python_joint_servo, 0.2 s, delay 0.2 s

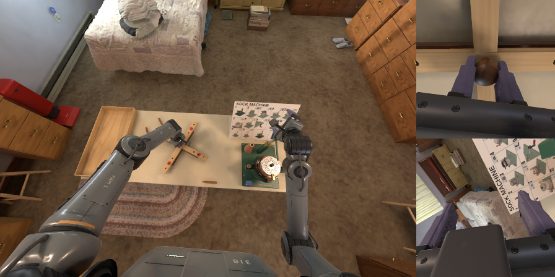R joints -3 13 0 121 2 -66 116, 552 -324 433, 79 -15 -59, -53 31 -79, 94. L joints 60 8 -129 32 -40 14 -174, 525 224 73, 0 0 -100, -81 58 0, 32. Torso joints 666. Base. Camera 216 4 1014, 36 2 -93, 7 -100 0
right.servo_j([-0.053, 0.227, 0.007, 2.113, 0.043, -1.151, 2.031])
right.gripper.move(0.094)
left.servo_j([1.040, 0.140, -2.258, 0.563, -0.699, 0.246, -3.031])
left.gripper.move(0.032)
torso.move(0.666)
base.move(0.000, 0.000, 0.000)

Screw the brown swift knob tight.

left.servo_j([1.039, 0.140, -2.257, 0.562, -0.698, 0.246, -3.030])
left.gripper.move(0.044)
